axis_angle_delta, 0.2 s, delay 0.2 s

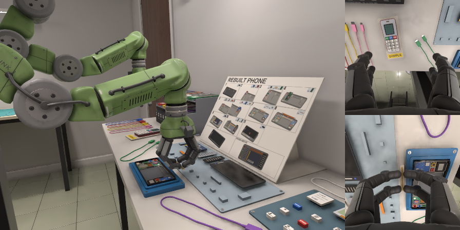R 428 -137 34, 0 0 -100, -100 -1 0, 3, tips 18 -9 130, 18 9 130, -18 9 131, -18 -10 130. L 431 290 173, 0 0 -100, 0 -100 0, 126, tips 18 74 147, 18 -74 147, -18 -74 147, -18 74 147. Base. Camera 207 -693 303, 34 92 -19, 93 -36 -5

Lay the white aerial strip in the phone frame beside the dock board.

right position: -3.2 3.0 -0.2; rotation: 0.60 0.80 0.02 0.4; gripper: 0.0; thumb: 0.0 0.2 -0.1; index: 0.0 -0.2 -0.1; middle: 0.0 -0.3 -0.2; ring: 0.0 0.3 -0.1
left position: 0.0 0.0 0.0; rotation: -0.27 -0.96 -0.06 0.1
base: 0.0 0.0 0.0
